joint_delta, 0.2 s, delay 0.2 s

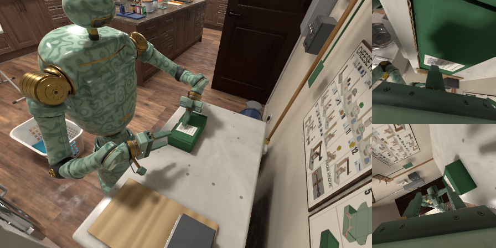R joints 14 21 -1 128 96 -74 -94, 469 -117 145, 50 85 -18, -26 -6 -97, 60. L joints 54 33 -44 108 111 -92 -7, 473 54 85, 0 -70 -71, 100 2 -1, 0. Torso joints 283. Base. Camera 696 -494 656, -26 67 -70, 90 42 7

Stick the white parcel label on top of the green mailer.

R500500499500498500501500 L484506502516488507500501 B500500500
